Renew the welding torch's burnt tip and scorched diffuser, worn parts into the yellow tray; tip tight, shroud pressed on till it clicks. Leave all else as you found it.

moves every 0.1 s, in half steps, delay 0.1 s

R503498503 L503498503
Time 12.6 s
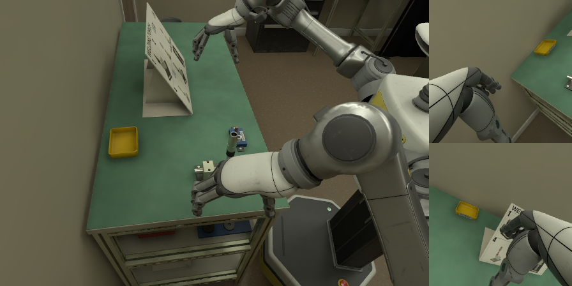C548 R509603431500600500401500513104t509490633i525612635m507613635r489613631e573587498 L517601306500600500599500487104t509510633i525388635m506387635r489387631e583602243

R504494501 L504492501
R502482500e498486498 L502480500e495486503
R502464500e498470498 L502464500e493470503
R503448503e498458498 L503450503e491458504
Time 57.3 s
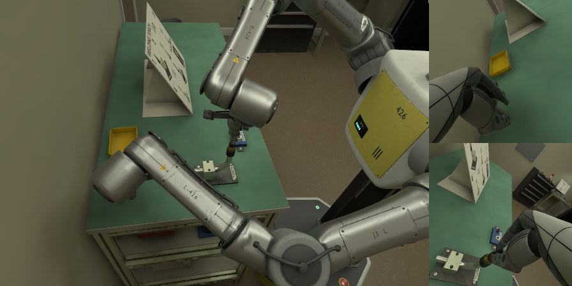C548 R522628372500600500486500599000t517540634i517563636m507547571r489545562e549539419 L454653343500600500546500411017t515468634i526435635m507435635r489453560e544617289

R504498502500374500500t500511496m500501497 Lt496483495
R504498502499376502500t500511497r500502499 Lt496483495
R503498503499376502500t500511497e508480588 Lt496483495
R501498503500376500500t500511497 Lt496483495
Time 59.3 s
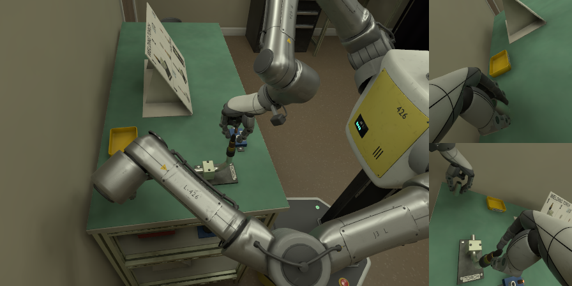C548 R523628373500600499419501559008t516534634i517568635m507547577r489545568e553532431 L454653343500600500546500411017t515468634i526435635m507435635r489453560e544617289

R502500501502610501500m500500502 Lt497483495
R504500502503608499500m500500502 Lt497483495
R504500502501608498500m500499503r500500501e477542456 Lt497483495
R501500503500610500500m500500502 Lt497483495
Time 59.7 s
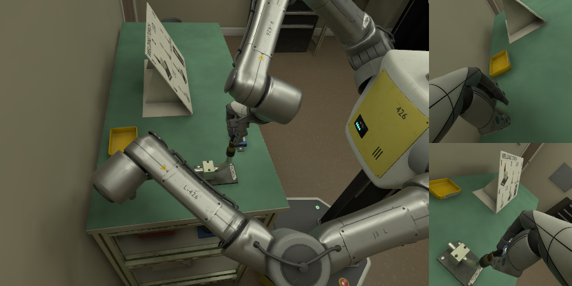C548 R523628372499600500485500599007t516534634i517568635m507547579r489543571e549539419 L454653343500600500546500411017t515468634i526435635m508434635r489453560e544617289

R501500503500610500500 Lt497483495
R501500503501608498500 Lt497483495
R501498503499608497500e474542515 Lt497483495
R501500503498608499500 Lt498483495
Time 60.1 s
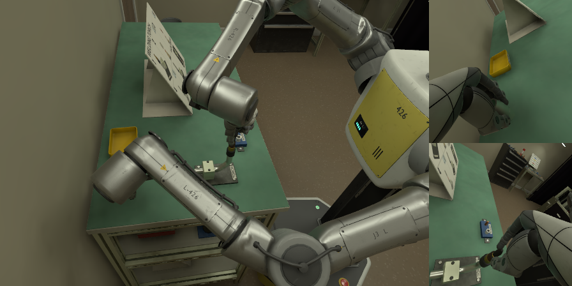C548 R522628372500600501551500586007t516534634i517568635m507547580r489544571e546545418 L454653343500600500546500411017t515468634i526435635m508434635r489453560e544617289

R503498503498610499500t500503500i500497500 Lt498483495
R505498504498610499500t501504500i501495500e483518560 Lt498483495
R505498504498586499500t501504500i501495500 Lt498483495
R505498504498544499500t501504500i501495500 Lt498483495
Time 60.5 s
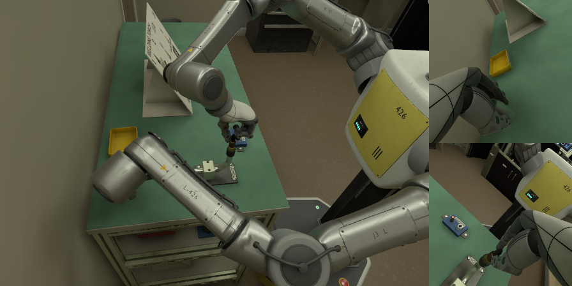C548 R523628372499600501598501521002t516537634i517564636m507547580r489544571e542549429 L454653343500600500546500411017t515468634i526435635m508434635r489453560e544617288

Rt499500500i500499500 Lt498483495
Rt500505498i500496498r500500499 Lt498483495
R502500501498474499500t501509497i501492497m500500497r500500497 Lt498483495
R500500500500426500500t501512496i501490496 Lt498483495
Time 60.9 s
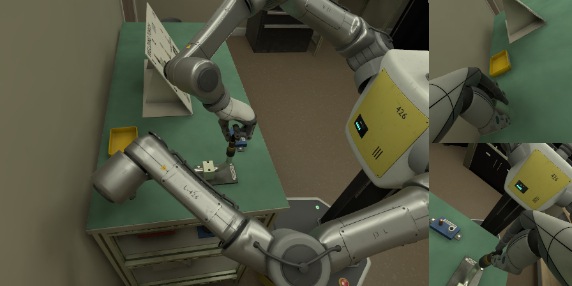C548 R523628373500600500599500517001t516537634i517562635m507547580r489544571e542549431 L454653343500600500546500411017t515468634i526435635m508434635r489453560e544617288

R500498500500390500500t501511497m500500497r500500497e509498428 Lt498483495
R501498498502378501500t501510497i502490497m500500497r500500497 Lt498483495i497509497
R503498499501376503500t500509497i502489496m500500497r500500497 Lt498483495
R502498501501376503500t500508497m500500497r500500497e525466471 Lt499483495
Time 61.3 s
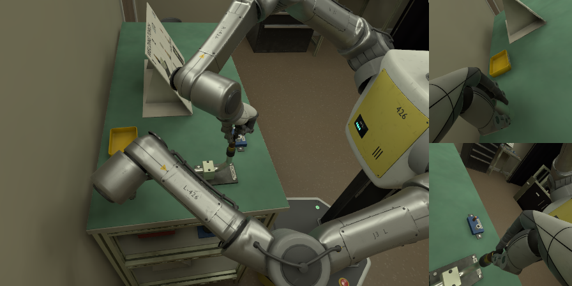C548 R522628372500600499559500581000t517540634i517563635m507548576r489544566e544548421 L454653343500600500546500411017t515468634i526435635m508434635r489453560e544617289

R504498502502376501500t500508497m500500497r500501497 Lt499483495
R504498502502376501500t500508498m500500497r500501497 Lt499483495
R502498501501376503500t500509498m500500497r500501497e523456529 Lt499483495
R504496502499376502500t500509498m500500497r500501498 Lt499483495
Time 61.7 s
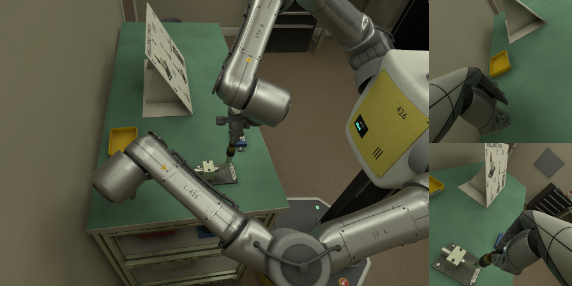C548 R522628373500600500464500593000t517539634i517562635m507548571r489545562e550537421 L454653343500600500546500411017t515468634i525435635m508434635r489453560e544617289

R504498502500376500500t500509497i502489497m500500497 Lt499483495m499506497
R503498503500376500500t500509497m500501497r500502499e511480587 Lt499483495
R501498503499376502500t500509497 Lt499483495
R499498502497378501500t500509497 Lt499483495
